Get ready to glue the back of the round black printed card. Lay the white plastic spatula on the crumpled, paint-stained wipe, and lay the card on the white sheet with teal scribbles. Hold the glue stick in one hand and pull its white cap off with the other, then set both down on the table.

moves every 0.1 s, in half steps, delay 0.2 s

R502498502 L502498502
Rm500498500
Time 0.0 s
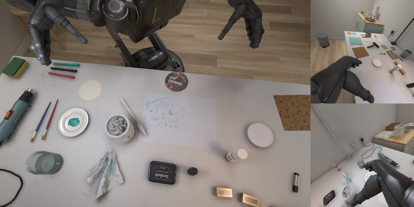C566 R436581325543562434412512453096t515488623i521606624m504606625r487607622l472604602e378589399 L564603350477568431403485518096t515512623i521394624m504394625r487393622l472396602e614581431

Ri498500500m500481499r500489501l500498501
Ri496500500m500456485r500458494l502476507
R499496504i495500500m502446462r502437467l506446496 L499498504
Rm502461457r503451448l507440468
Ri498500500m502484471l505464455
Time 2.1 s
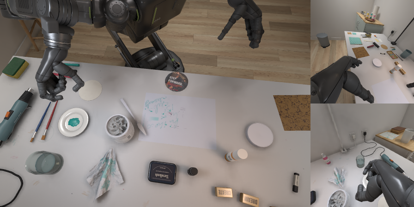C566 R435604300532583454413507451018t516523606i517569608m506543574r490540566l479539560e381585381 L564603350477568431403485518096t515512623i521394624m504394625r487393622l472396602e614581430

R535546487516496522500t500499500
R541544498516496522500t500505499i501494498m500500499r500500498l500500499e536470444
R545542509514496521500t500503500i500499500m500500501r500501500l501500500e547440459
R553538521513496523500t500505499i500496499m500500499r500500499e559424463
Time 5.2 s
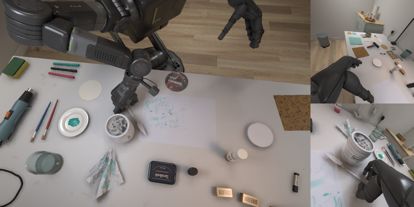C566 R466655314501600499419500441014t517526607i517567608m506543575r490540566l479539560e418569340 L564603350477568431403485518096t515512623i521394624m504394625r487393622l472396602e614581430

R498500502
R496504499
R496506499
R498508502
R500508502
R500510502
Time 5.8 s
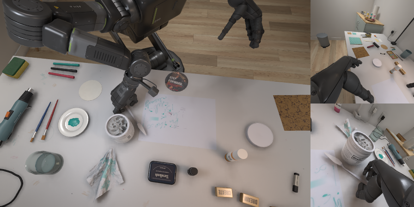C566 R465656314501600499419500441014t517526607i517567608m506543575r490540566l479539560e417570339 L564603350477568431403485518096t515512623i521394624m504394625r487393622l472396602e614581430

R500510502
R500510502
R500508502
R500496502
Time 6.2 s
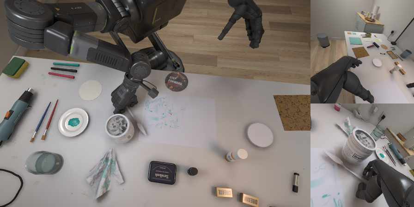C566 R465659313501600499419500441014t517526607i517567607m506543575r490540566l479539560e418571338 L564603350477568431403485518096t515512623i521394624m504394625r487393622l472396602e614580430

R500496502
hold
hold
hold
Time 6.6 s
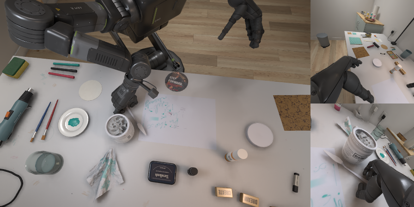C566 R465659313501600499419500441014t517526607i517567607m506543575r490540566l479539560e418571338 L564603350477568431403484518096t515512623i521394624m504394625r487393622l472396602e614581430

hold
Rt501503499i500498500
Rt501505499i501495500
R502500502
Rt500503500i500495500
Ri500496500
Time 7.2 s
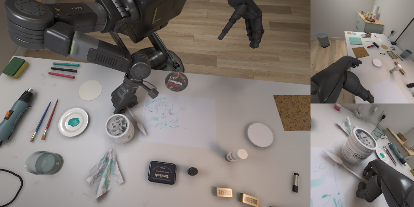C566 R465659313501600499419500441011t517529606i518565608m506543575r490540566l479539560e418571338 L564603350477568431403485518096t515512623i521394624m504394625r487393622l472396602e614581430

Rt500501501i500496501
Rt500502500i500496500
Rt500503500i500496501
Rt500504500i501495500
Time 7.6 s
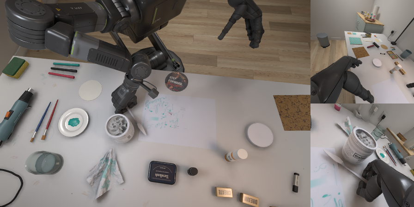C566 R465659313501600499419500441004t518532607i518560608m506543575r490540566l479539560e418571338 L564603350477568431403485518096t515512623i521394624m504394625r487393622l472396602e614581430

Rt500499500i500500501
Rt500501499i500498499m500500499r500500499l500500499
R500500502t500503498i500498498m500500497r500500497l501500497
hold
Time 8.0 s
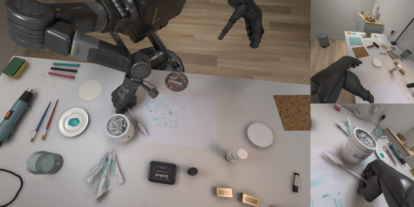C566 R465659313501600498419500441002t517533607i519557608m506543575r490540566l479539560e418571338 L564603350477568431403485518096t515512623i521394624m504394625r487393622l472396602e614581430

Rt501504498i501497499m500500497r500500497l501500497
Rm500500497r500500497
Rm500500497r500500497l500500498
Rt500503499i500497499m500500497r500500497l500500498
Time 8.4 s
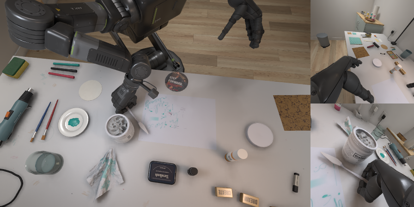C566 R465659313501600499419500441000t518535606i519557607m506543571r490540563l479539556e418571338 L564603350477568431403485518096t515512623i521394624m504394625r487393622l472396602e614581430

hold
R500496502m500500497r500501498l500501498
R500492502
R500486502
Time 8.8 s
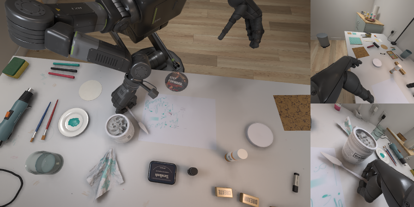C566 R465659313501600499419500441000t518535606i519557607m506543567r491540559l479539554e418571338 L564603350477568431403485518096t515512623i521394624m504394625r487393622l472396602e614581430

R500480502m500501499r499501499l500501499
R500468500500500502500
R500456498500498502500
R501440494497496504500
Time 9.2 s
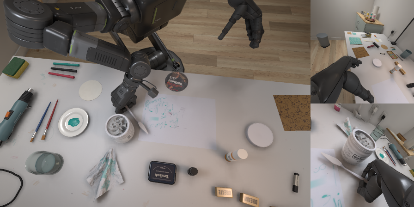C566 R465657313501600499419500441001t517535606i519557607m506544565r490541558l479540553e417570339 L564603350477568431403485518096t515512623i521394624m504394625r487393622l472396602e614581430

R500428492495494505500
R498418491494492507500
R498412489494492507500
R497414487494490507500
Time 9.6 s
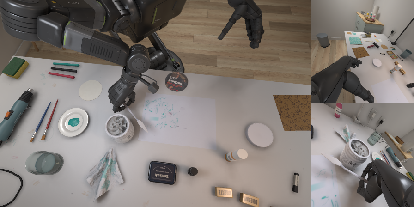C566 R465645312499600497421497439001t517535606i519557607m506544565r490541558l478541552e415565345 L564603350477568431403485518096t515512623i521394624m504394625r487393622l472396602e614581430

R494420478494488507500
R487434467492484507500
R478450450492478509500
R469466434490472508500
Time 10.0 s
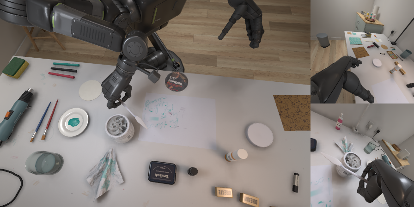C566 R464630308495600493426492433001t517535606i519557607m506544565r490541558l478541552e412562351 L564603350477568431403485518096t515512623i521394624m504394625r487393622l472396602e614581430

R461478422488466510500
R458486418486464509500
R458488418486464509500
R462496418488464510500
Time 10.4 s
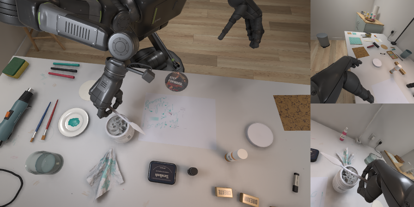C566 R457624294492599486441483421001t517535606i519557607m506544565r490541558l478541552e403569353 L564603350477568431403484518096t515512623i521394624m504394625r487393622l472396602e614581430

R466506419488462508500
R473520423489462506500
R477532426489460504500
R481542426489460504500
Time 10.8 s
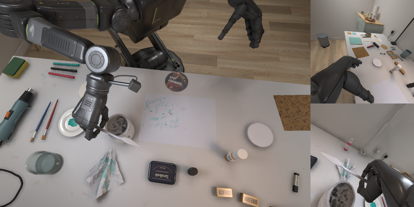C566 R450624278491597476463475411001t517535606i519557607m506544565r490541558l478541552e395580354 L564603350477568431403484518096t515512623i521394624m504394625r487393622l472396602e614581430

R483546427489460502500
R484548429490464500500
R485550436492470500500
R486554440494478501500
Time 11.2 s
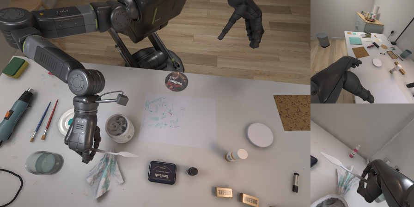C566 R447632263496595469487469406001t517535606i519557607m506544565r490541558l478541552e391589354 L564603350477568431403485518096t515512623i521394624m504394625r487393622l472396602e614581431

R487556446496486499500
R490556459
R494548472
R497540485
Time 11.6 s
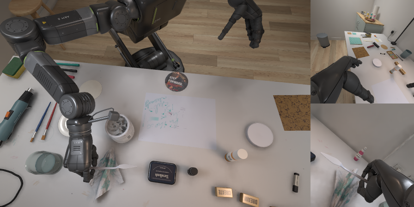C566 R445641252500594466499466406001t517535606i519557607m506544565r490541558l478541552e391595351 L564603350477568431403485518096t515512623i521394624m504394625r487393622l472396602e614581431

R499532494
R500524500
R500516502
R500506502
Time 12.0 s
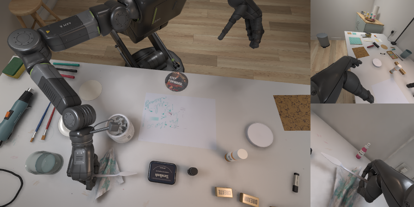C566 R444651248501594466500466406001t517535606i519557607m506544565r490541558l478541552e392602348 L564603350477568431403485518096t515512623i521394624m504394625r487393622l472396602e614581431

hold
hold
hold
hold
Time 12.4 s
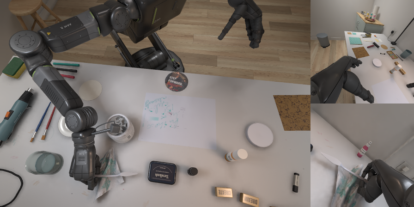C566 R444653248501594466500466406001t517535606i519557607m506544565r490541558l478541552e392603348 L564603350477568431403485518096t515512623i521394624m504394625r487393622l472396602e614581431

R499500504
R499504504
R500508502
R502508502
R502508502
R501506504
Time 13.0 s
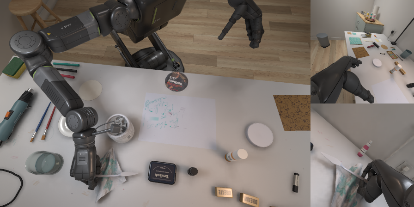C566 R444654248501594465500465406001t517535606i519557607m506544565r490541558l478541552e392603348 L564603350477568431403485518096t515512623i521394624m504394625r487393622l472396602e614581431

R499504504
hold
hold
R500496502
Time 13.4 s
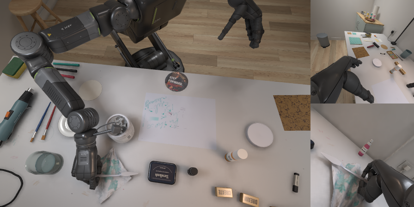C566 R444656248501594466500466406001t517535606i519557607m506544565r490541558l478541552e392604347 L564603350477568431403485518096t515512623i521394624m504394625r487393622l472396602e614581431

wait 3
Ri501496499r500501500
Rt500501499i500500499m500500502r500500501l501500502
Rt500496500i499506500m500500506r500500502l501499504
Rt500493501i499509501m500500506r500499506l501497504
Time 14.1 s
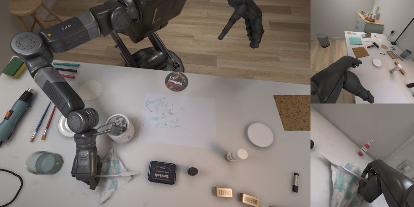C566 R444656248501594466500466406001t517534606i519557607m506544565r490542558l479541553e392604347 L564603350477568431403485518096t515512623i521394624m504394625r487393622l472396602e614581431

Rt500493501i499508501m500501504r500500504l500499505
Rm500500502r500500504
Rt500499500m500499503r500500502l500500502
Rm500499503r500500502
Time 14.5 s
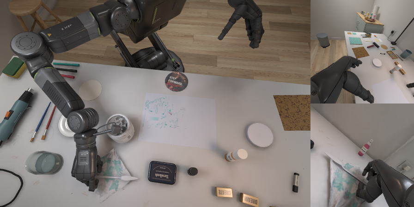C566 R444656248501594466500466406013t517527607i518566608m506545571r490541564l479539558e392604347 L564603350477568431403485518096t515512623i521394624m504394625r487393622l472396602e614581431

Rr500499501
R500492502r500499501
R502484502
R500472502
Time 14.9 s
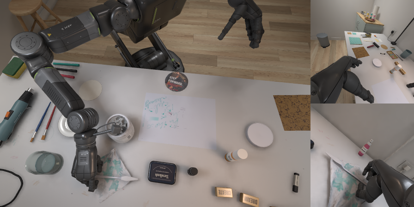C566 R444656248501594466500466406013t517527607i517567608m506544574r490540566l479539559e392604347 L564603350477568431403485518096t515512623i521394624m504394625r487393622l472396602e614581431

R501460504
R500448508
R501438513
R500432520
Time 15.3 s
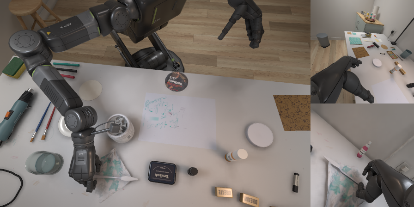C566 R444649248501594466500466406013t517527607i517567608m506544574r490540566l479539559e392601348 L564603350477568431403485518096t515512623i521394624m504394625r487393622l472396602e614581431

R501426527e496458520
R500426531e495458523
R500434531
R499450524
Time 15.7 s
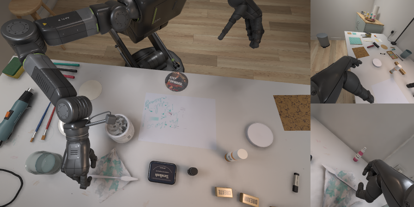C566 R444636252501594465500465406013t517527607i517567608m506544574r490540566l479539559e391593352 L564603350477568431403485518096t515512623i521394624m504394625r487393622l472396602e614581431

R501466516
R502482511
hold
hold
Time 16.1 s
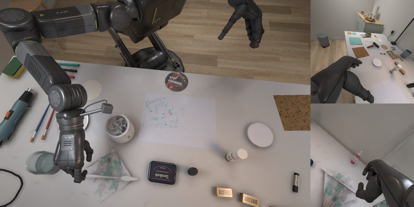C566 R444630255501594466500466406013t517527607i517567608m506544574r490540566l479539559e391588355 L564603350477568431403485518096t515512623i521394624m504394625r487393622l472396602e614581431

R500496502
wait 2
Li501500500r500508501l500501501
Li502500500m501500500r500538496l502520507
Li502500500m502500500r502562471l505552498
Lr502551450l507561471
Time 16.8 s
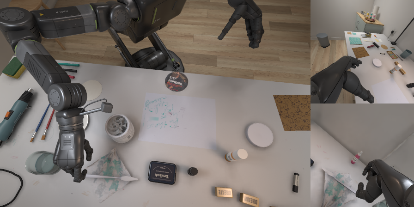C566 R444629255501594466500466406013t517527607i517567608m506544574r490540566l479539559e391588355 L564603350477568431403485518096t515512623i522395624m504394625r487409623l472402605e614581431

Lr503523453l505538452
Lr501504475l502512465
Ll500499484
Lr500500498
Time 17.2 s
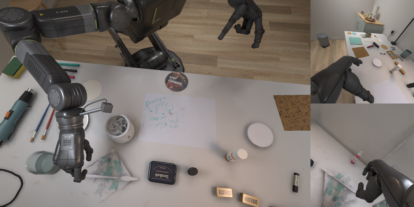C566 R444629255501594466500466406013t517527607i517567608m506544574r490540566l479539559e391588355 L564603350477568431403485518096t515512623i523394624m506394625r490460569l479462565e614581431

L500498502500502500500r500500499l500499497
L500500502498506498500
L498502502497514495500
L494504501493522492500
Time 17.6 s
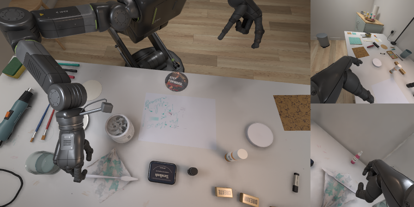C566 R444629255501594466500466406013t517527607i517567608m506544574r490540566l479539559e391588355 L564603350476568431403485519096t515512623i523394624m506394625r490460567l478461560e614581431

L492504498491530492500
L490506498491534492500
L490506498492538490500
L490508498490538488500
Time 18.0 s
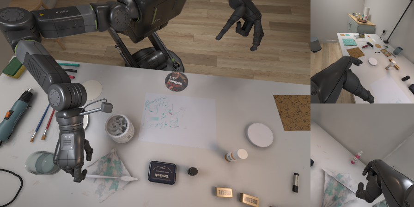C566 R444629255501594466500466406013t517527607i517567608m506544574r490540566l479539559e391588355 L563604349469567433406490533096t515512623i523394624m506394625r490460566l478461560e617584433

L490508500490538488500
L487512501488536487500
L485512503488536487500
L485516505486536487500
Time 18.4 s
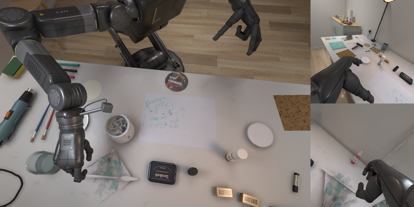C566 R444629255501594466500466406013t517527607i517567608m506544574r490540566l479539559e391588355 L560606349457566439419501558096t515512623i523394624m506394625r490460566l478461560e622591440

L485516505486536487500
L485518505486536487500
L484518507487534485500
L484520509485534485500e509524524
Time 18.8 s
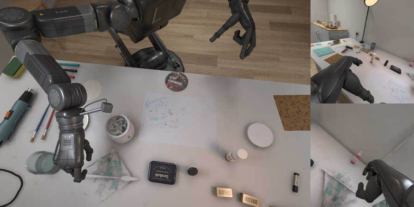C566 R444629255501594466500466406013t517527607i517567608m506544574r490540566l479539559e391588355 L557609349450566444433512573096t515512623i523394624m506394625r490460566l478461560e624596443

L481522510485534483500
L481524512485534483500
L481526512485534483500
L481526512485534483500
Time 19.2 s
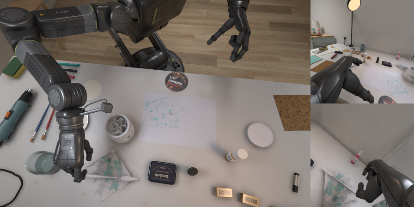C566 R444629255501594466500466406013t517527607i517567608m506544574r490540566l479539559e391588355 L553614351445567450456527586096t515512623i523394624m506394625r490460566l478461560e626602449

L479526514485534483500
L479528514486532481500
L478528516484532480500
L478532518484532478500
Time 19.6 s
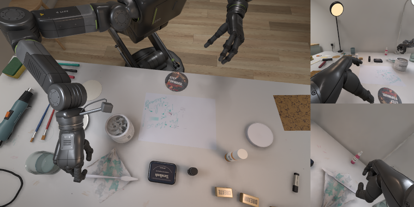C566 R444629255501594466500466406013t517527607i517567608m506544574r490540566l479539559e391588355 L549619353443569456480540590096t515512623i523394624m506394625r490460566l478461560e627606451

L477532520486532479500
L475532521486532479500
L475532521486532479500e498478500
L475534521486532479500e497474495
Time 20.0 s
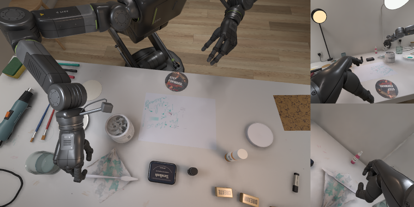C566 R444629255501594466500466406013t517527607i517567608m506544574r490540566l479539559e391588355 L544626356444574462505549587096t515512623i523394624m506394625r490460566l478461560e627607453

L475534521487532477500e492462488
L473536523487530477500e490460481
L473536523487530475500e490454479
L472538527487530475500e485452474
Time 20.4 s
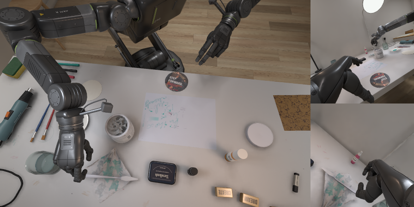C566 R444629255501594466500466406013t517527607i517567608m506544574r490540566l479539559e391588355 L539633360448578466530554578096t515512623i523394624m506394625r490460566l478461560e626601451

L472540527487530475500
L472540527487530475500
L473542523489528475500
L477542513490524479500
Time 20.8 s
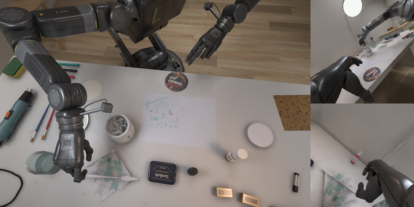C566 R444629255501594465500465406013t517527607i517567608m506544574r490540566l479539559e391588355 L534641365455584468554553566096t515512623i523394624m506394625r490460566l478461560e624593446

L480544498493516484500
L485546483496510491500
L490546471497504495500
L492544468
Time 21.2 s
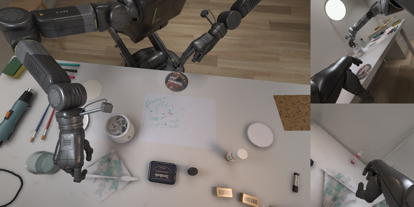C566 R444629255501594466500466406013t517527607i517567608m506544574r490540566l479539559e391588355 L531649365461587469566550556096t515512623i523394624m506394625r490460566l478461560e622591441

L496536471
L498524479
L498512489
hold
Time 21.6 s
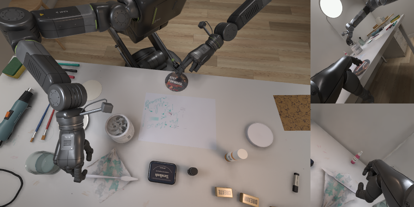C566 R444630255501594466500466406013t517527607i517567608m506544574r490540566l479539559e391588355 L530657359462587469568549555096t515512623i523394624m506394625r490460566l478461560e621599433

hold
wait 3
L502496502
hold
hold
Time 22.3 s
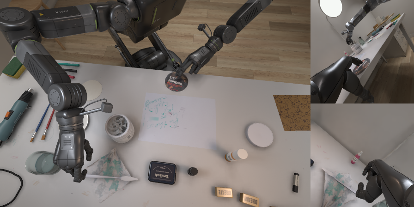C566 R444629255501594466500466406013t517527607i517567608m506544574r490540566l479539559e391588355 L529658358462587469568549555096t515512623i523394624m506394625r490460566l478461560e621601432

hold
L497502504
L497508504
L497514505
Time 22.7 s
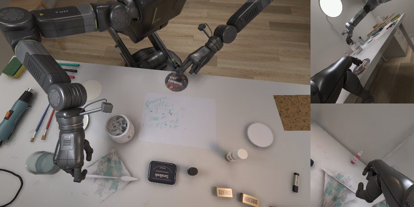C566 R444629255501594466500466406013t517527607i517567608m506544574r490540566l479539559e391588355 L529658358462587469568549555096t515512623i523394624m506394625r490460566l478461560e621601432

L497518504
L500514502
L499508504
L501502513
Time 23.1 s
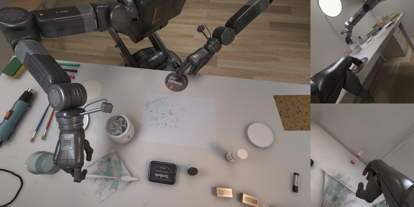C566 R444629255501594466500466406013t517527607i517567608m506544574r490540566l479539559e391588355 L529661358462587469567549555096t515512623i523394624m506393625r490460566l478461560e621605432

L503502523
L506500532i501501500
L504500538m501502501
L505500536m501503501
